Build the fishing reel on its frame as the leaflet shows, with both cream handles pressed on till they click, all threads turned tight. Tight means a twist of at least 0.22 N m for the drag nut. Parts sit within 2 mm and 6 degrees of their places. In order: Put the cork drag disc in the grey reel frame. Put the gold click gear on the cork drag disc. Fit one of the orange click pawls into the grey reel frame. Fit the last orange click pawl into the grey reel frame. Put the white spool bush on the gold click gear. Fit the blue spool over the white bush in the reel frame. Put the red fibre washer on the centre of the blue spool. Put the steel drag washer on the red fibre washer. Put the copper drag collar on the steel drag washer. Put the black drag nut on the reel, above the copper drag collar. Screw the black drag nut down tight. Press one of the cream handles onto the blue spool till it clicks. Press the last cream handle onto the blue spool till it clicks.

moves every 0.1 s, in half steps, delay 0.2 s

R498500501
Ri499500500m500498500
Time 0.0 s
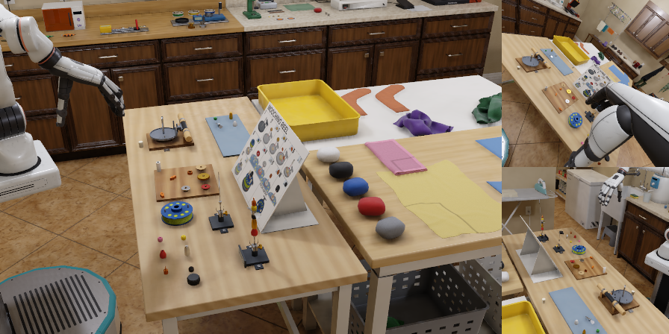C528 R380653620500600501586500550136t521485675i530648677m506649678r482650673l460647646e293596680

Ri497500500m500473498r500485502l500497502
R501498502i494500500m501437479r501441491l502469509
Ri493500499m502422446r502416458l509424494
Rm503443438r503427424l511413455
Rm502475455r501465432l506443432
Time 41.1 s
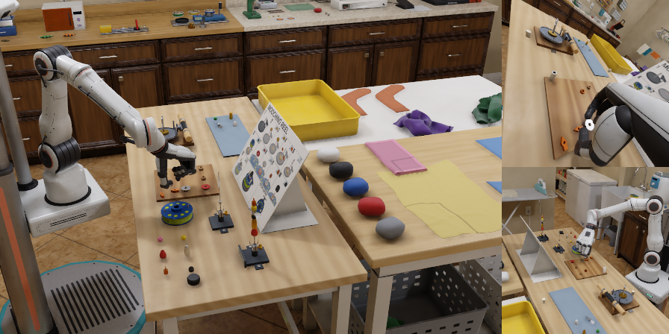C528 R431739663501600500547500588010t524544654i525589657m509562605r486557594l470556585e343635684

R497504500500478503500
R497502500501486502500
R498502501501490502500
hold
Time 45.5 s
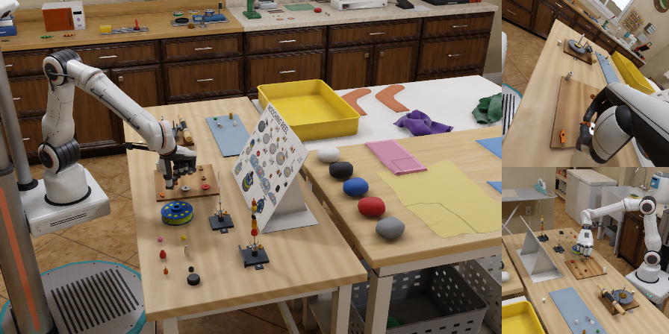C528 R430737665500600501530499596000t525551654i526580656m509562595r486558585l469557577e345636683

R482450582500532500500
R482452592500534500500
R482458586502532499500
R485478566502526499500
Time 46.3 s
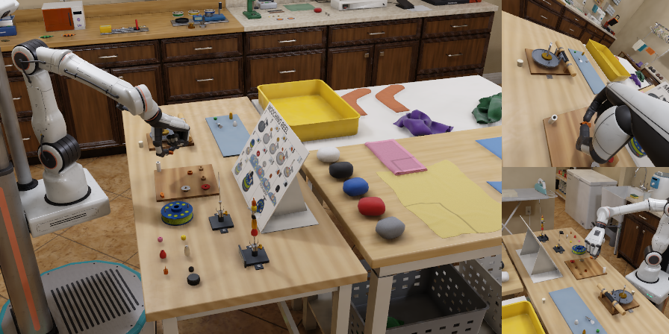C528 R425725691499600500564500577000t525551654i526580656m509562595r486558585l469557577e316633700

R500514500502504499500
hold
hold
hold
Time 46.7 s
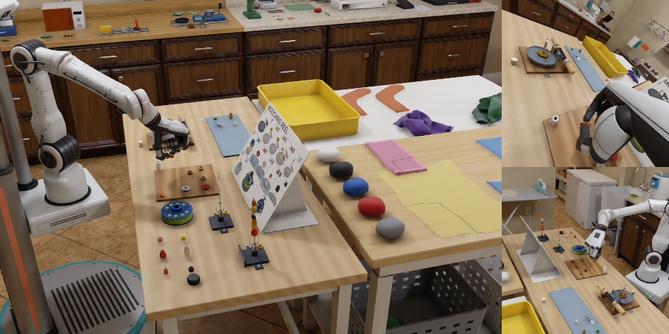C528 R424728692499600501567500574000t525551654i526580656m509562595r486558585l469557577e316633700

B501504500
B505516500
B510531500
R499500506497500500500 B513539500
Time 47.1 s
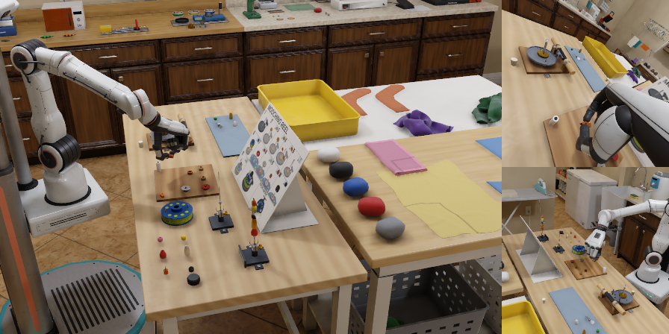C528 R424728693499600502567499574000t525551654i526580656m509562595r486558585l469557577e315633703

R499500506 B512535500
B508523500
hold
hold
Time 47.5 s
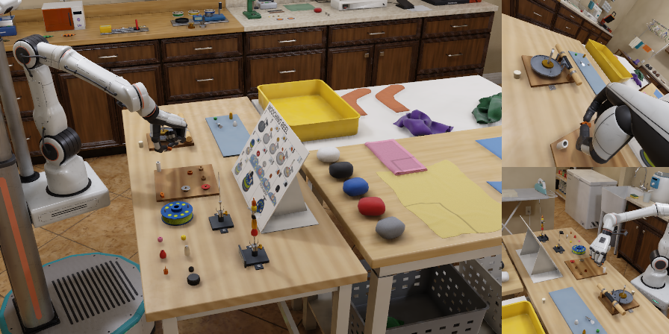C528 R421728710500600500567500574000t525551654i526580656m509562595r486558585l469557577e312633718

hold
hold
hold
hold
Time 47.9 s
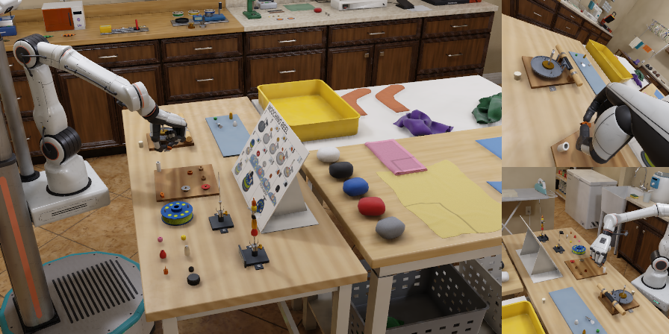C528 R421728709500600500567500574000t525551654i526580656m509562595r486558585l469557577e312633718

B503508500
B507522500
B511535500
B512539500
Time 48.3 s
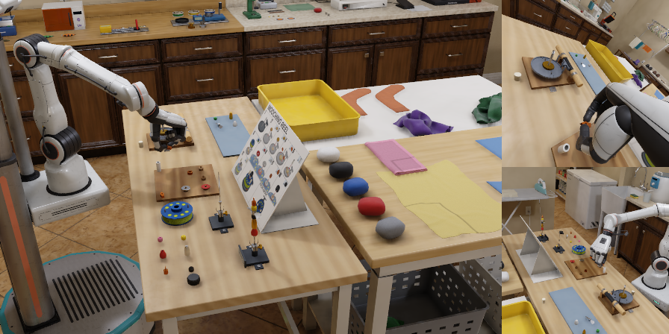C528 R420728712500600501567500574000t525551654i526580656m509562595r486558585l469557577e311633721

B510531500
B505515500
hold
hold
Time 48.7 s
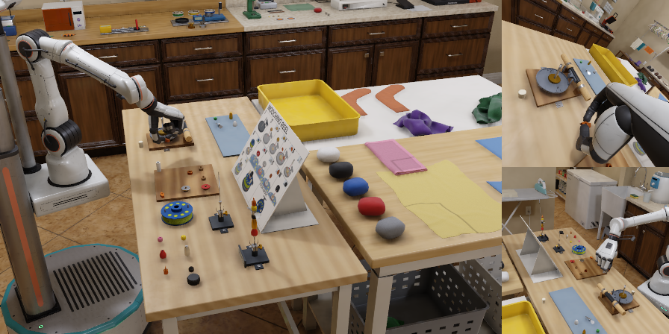C528 R417728727500600500567500574000t525551654i526580656m509562595r486558585l469557577e308633735

hold
hold
hold
hold
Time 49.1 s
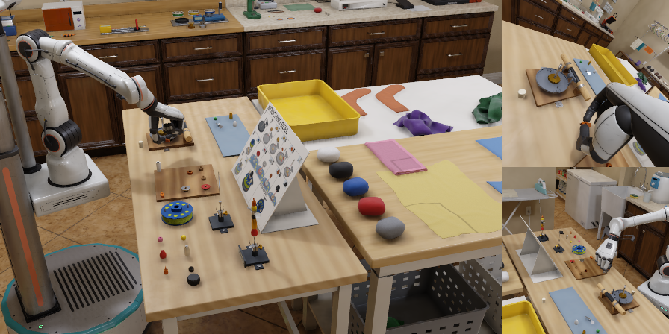C528 R417728725500600500567500574000t525551654i526580656m509562595r486558585l469557577e308633734

hold
B497507500
B492520500
B487534500
B484541500
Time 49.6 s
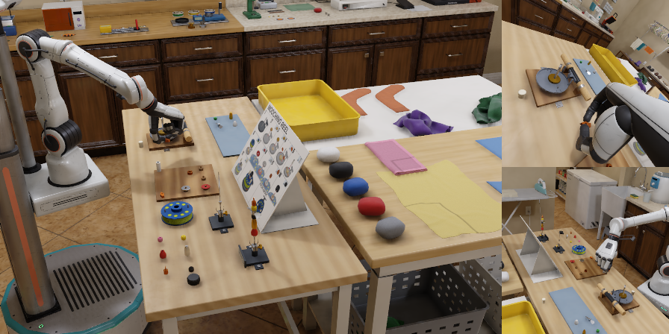C528 R416728726499600501567500574000t525551654i526580656m509562595r486558585l469557577e306633737

B485541500
B489530500
B494515500
hold
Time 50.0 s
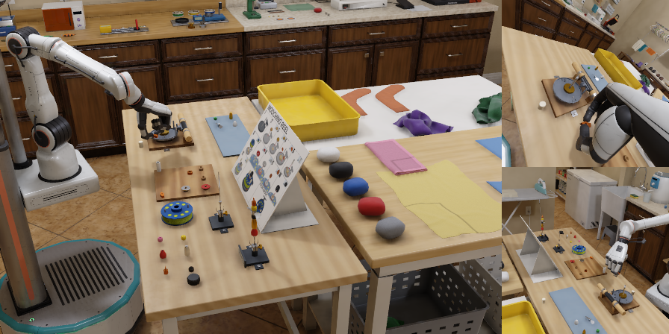C528 R401728738500600500567500574000t525551654i526580656m509562595r486558585l469557577e292633748

hold
hold
Rt499502499
hold
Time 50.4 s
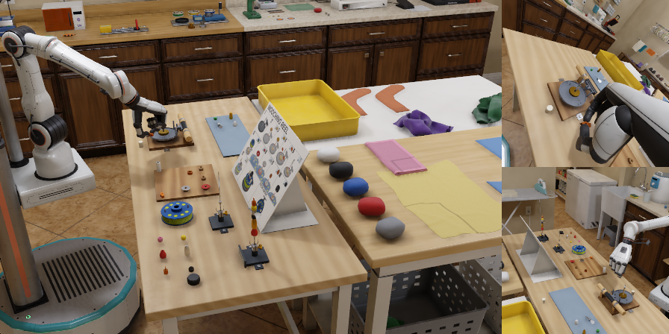C528 R400728739500600500567500574000t525551654i526580656m509562595r486558585l469557577e291633748

hold
R520500500500512500500
R540500500500526500500
R551498501500532500500
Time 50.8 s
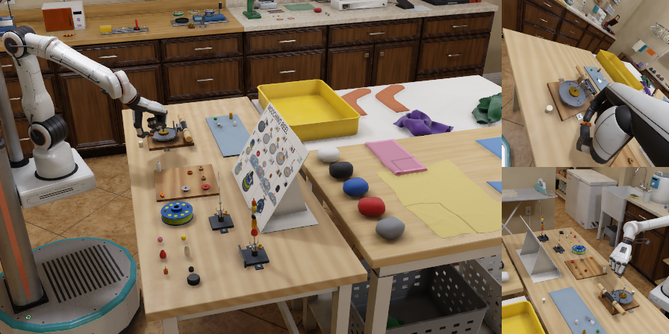C528 R400728739500600500568500574000t524551654i526580656m509562595r486558585l469557577e291633748

R552498506499534498500
R549500518499536498500
R541500531500536497500
R531498541500536497500
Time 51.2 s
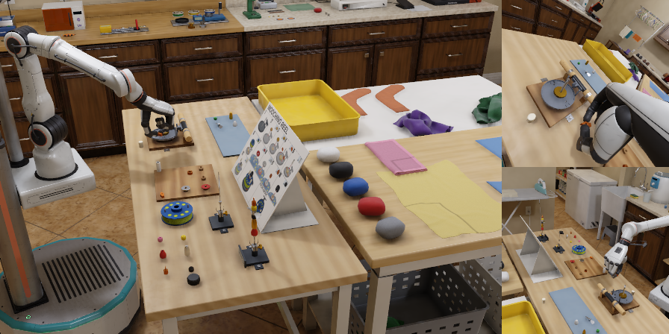C528 R411728740498600500583501555000t524551654i526580656m509562595r486558585l469557577e294633746

R519494548498536497500
R506490551498534497500
R493488550499532496500
R482486546500532497500
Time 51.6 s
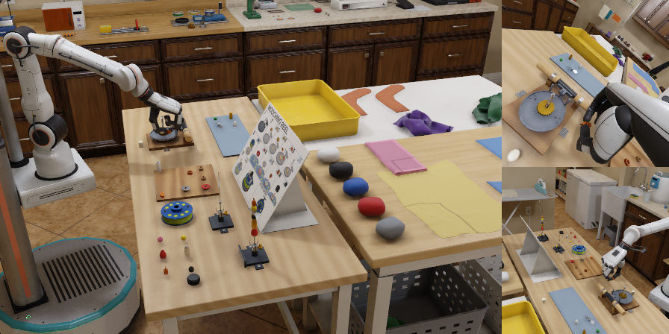C528 R417728749498600500595502531000t523551654i526580656m509562595r486558585l469557577e290633745

R473484541500532497500
R471492532500532500500
R475506527500530500500
R486524518500524500500
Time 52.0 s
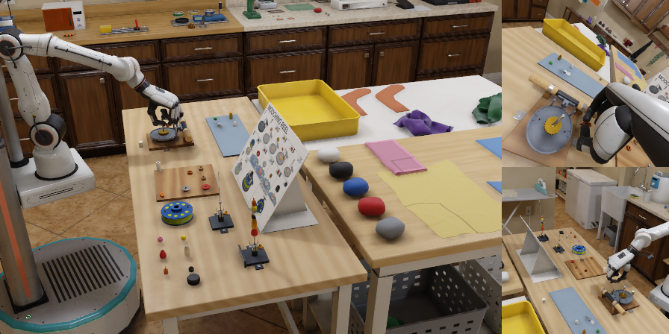C528 R413726758499600500600501507000t523551654i526580656m509562595r486558585l469557577e280635742

R493536508500520500500
R498538501500512500500
R498532501
R500520500
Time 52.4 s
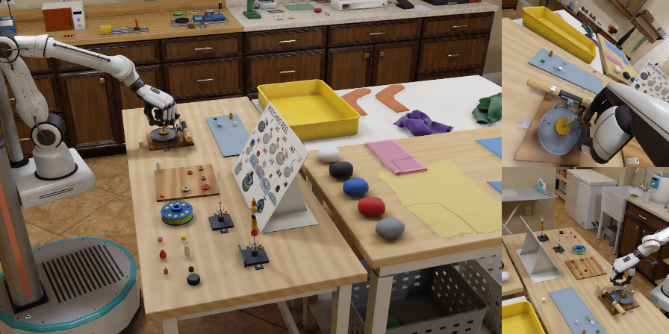C528 R410731761500600500599500490000t523551654i526580656m509562595r486558585l469557577e281635741

R500514500
R499508498
hold
hold
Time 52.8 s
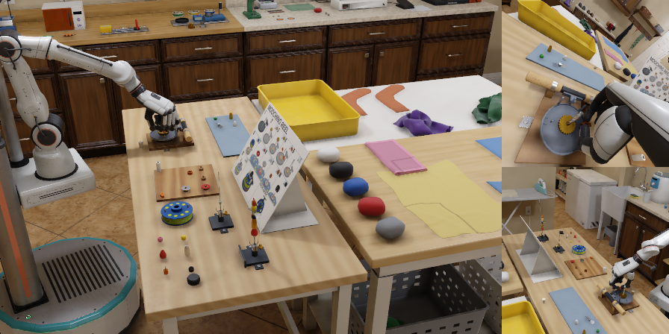C528 R410736761499600499599501489000t523551654i526580656m509562595r486558585l469557577e282634741

hold
R500500500
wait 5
R502500499
hold
R502500499
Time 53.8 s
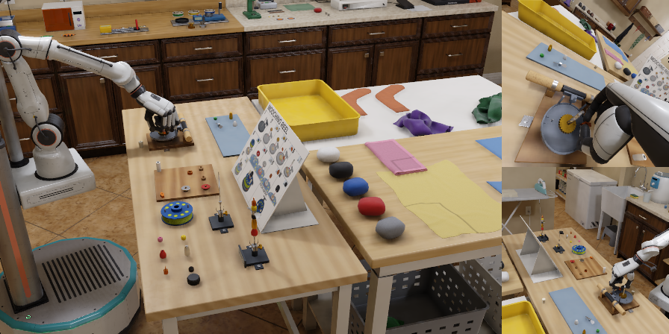C528 R410736761500600499599500489000t523551654i526580656m509562595r486558585l469557577e282634741

Rt501503499
hold
R500500500500502500500
R498502501500508500500
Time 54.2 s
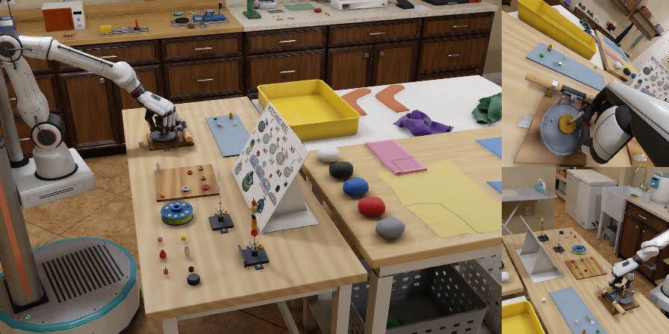C528 R410736761500600499599500489000t524552654i526580656m509562595r486558585l469557577e283634741

R497506502497512500500
R498510501497508500500
R500512500
R502510499
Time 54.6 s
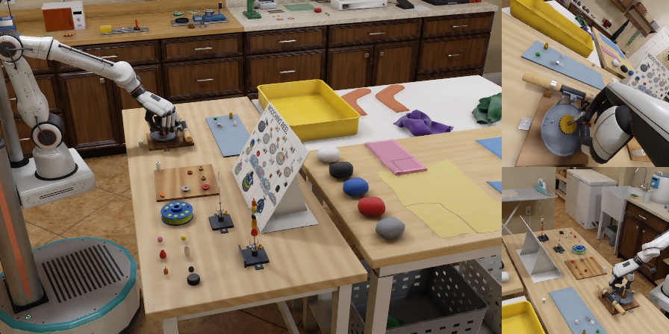C528 R410737761500600498599500483000t524552654i526580656m509562595r486558585l469557577e283634740

R503510498
R502508499
R500508500
R500510500
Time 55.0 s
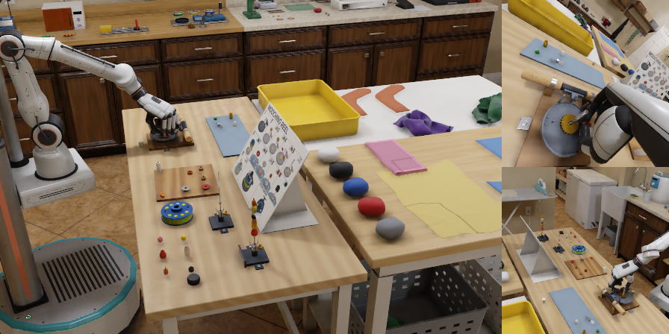C528 R410740761499600498599500483000t524552654i526580656m509562595r486558585l469557577e285634741

R500512500
hold
hold
R500500500500502500500
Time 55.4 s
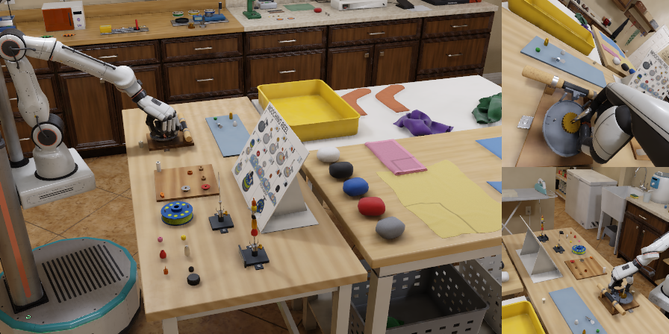C528 R410741761500600498599500483000t524551654i526580656m509562595r486558585l469557577e286634741

hold
hold
Rt501502500i500499500
Rt500501500
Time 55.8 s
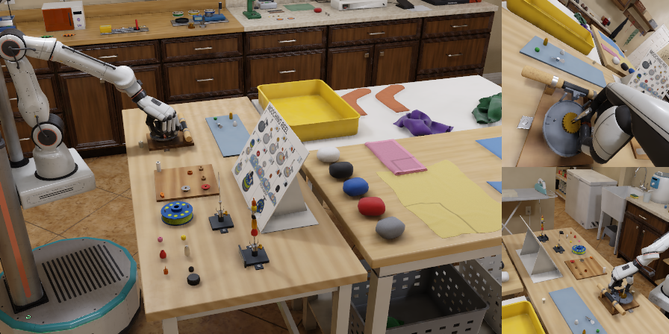C528 R410741761500600498598500483000t524551654i526580656m509562595r486558585l469557577e286634741

Rt500499500i500501500
Rt500499500i500502500
Rt500498500i500503500
Rt500497500i499503500
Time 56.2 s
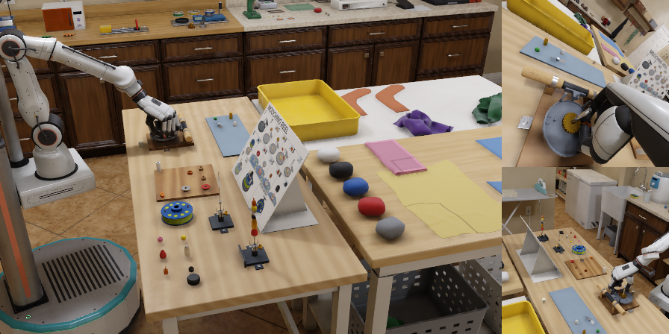C528 R410741761500600498598500483001t524550655i526582656m509562595r486558585l469557577e286634741

Rt500496500i499504500
Ri499504500
Ri499504500
Rt500500499i499504501
hold
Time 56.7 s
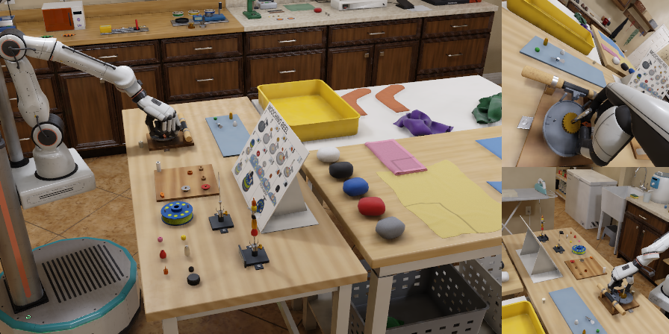C528 R410741761500600498598500483006t524546654i525586655m509562595r486558585l469557577e286634741

hold
R500502497
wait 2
R500474497
R500446497t500498501i499506502m500500503r500500502l500499502
R502426499500496500500i499503501m500499506r500500503l501498503
R501426494500492500500i500501500m500499508r500501505l501498504
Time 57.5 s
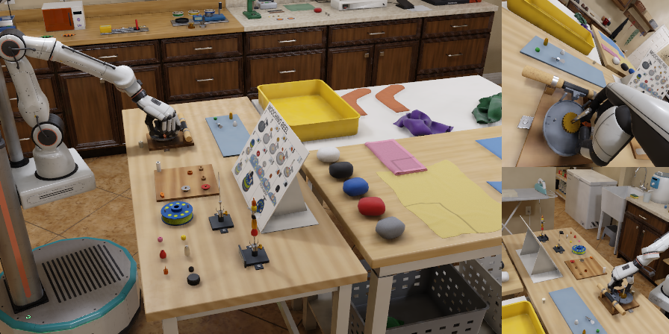C528 R410738761500600498598500483007t524546654i525588656m509562595r486558585l469557577e283634740

R502444473501490502500r499501504l501499504
R504468449501488502500r500500503
R507490430501484502500t501500500i500499500m499501502r500500503l500500502
R507502417500482500500r500499502l500500502
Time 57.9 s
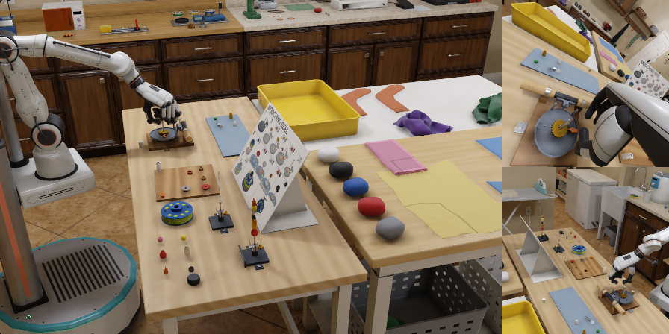C528 R411725757500600498599500489010t524544655i525590657m509561603r486559590l470555582e278635742

R508506411500482500500m500500502r500499502
R508508411500482500500
R508508411499482498500m500500501r500499501
R509512406499480498500
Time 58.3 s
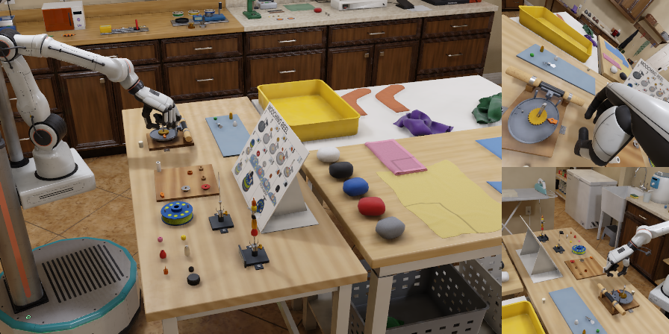C528 R412725739499600500600501502010t525544655i525590657m509561605r486558593l469555584e282635747

R509510400500480500500
R508512398498478501500
R507512397497478500500
R508512391497478500500
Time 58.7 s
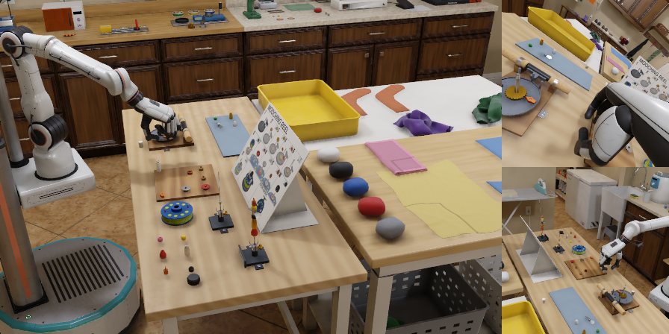C528 R414727719500600501599500517010t525544655i525590657m509561605r486557594l469555585e295633747

R509512393498478501500
R510512394498478501500
R509512393498478501500
R507512394500478500500
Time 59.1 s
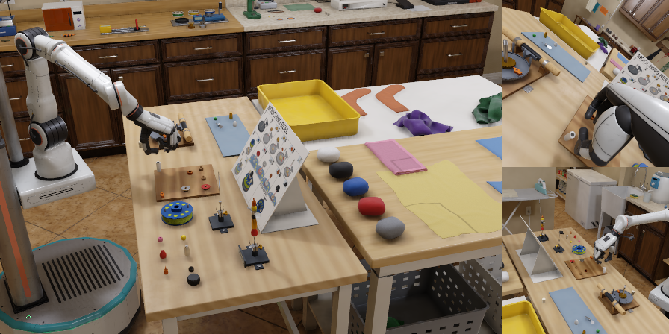C528 R417729696500600501594500533010t525544655i525590657m509561605r486557594l469555585e311634736

R509512393500478500500
R507514394498478501500
R506516402498480501500
R506522425498484501500
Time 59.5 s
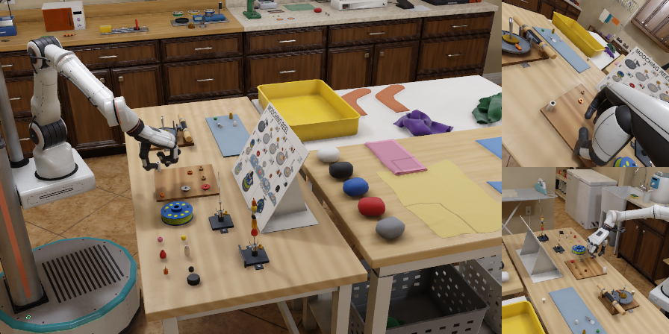C528 R419732672500600501587499549010t525544655i525590657m509561605r486557594l469555585e325640719

R504528446498486501500
R503528475498490501500
R501524492497494500500
R498516501
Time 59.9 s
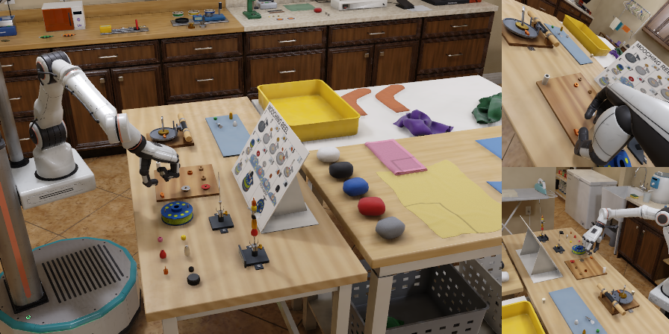C528 R420737657499600502580500560010t525544655i525590657m509561605r486557594l469555585e332648707

R500512503500498500500
hold
hold
hold
